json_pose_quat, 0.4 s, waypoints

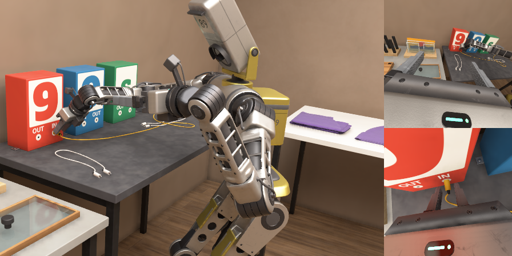R 627 -304 64, 50 -41 -76, -64 -77 -1, 30. L 403 366 353, 58 -80 -16, -81 -59 -2, 110. Base. Camera 504 1348 580, -22 -93 -28, -97 21 9
{"right": {"position": [0.627, -0.304, 0.064], "rotation": [0.115, 0.883, -0.321, 0.323], "gripper": 0.030}, "left": {"position": [0.403, 0.366, 0.353], "rotation": [0.288, 0.676, -0.352, 0.580], "gripper": 0.110}, "base": [0.000, 0.000, 0.000]}

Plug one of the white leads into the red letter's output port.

{"right": {"position": [0.602, -0.269, 0.094], "rotation": [0.088, 0.906, -0.248, 0.332]}}
